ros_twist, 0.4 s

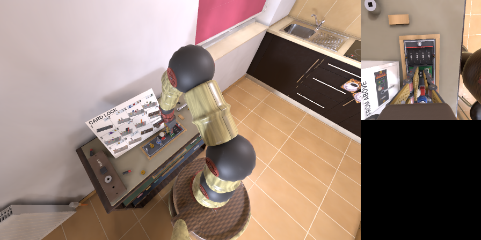R 463 1 51, -1 0 -100, -98 -22 1, 13. Base. Camera 38 158 901, 47 -26 -84, -49 -87 0

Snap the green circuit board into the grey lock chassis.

twist: {linear: {x: -0.003, y: -0.001, z: -0.001}, angular: {x: 0.00, y: 0.00, z: 0.00}}
gripper: {position: 0.028}
cmd_vel: {linear: {x: 0.000, y: 0.000}, angular: {z: 0.000}}
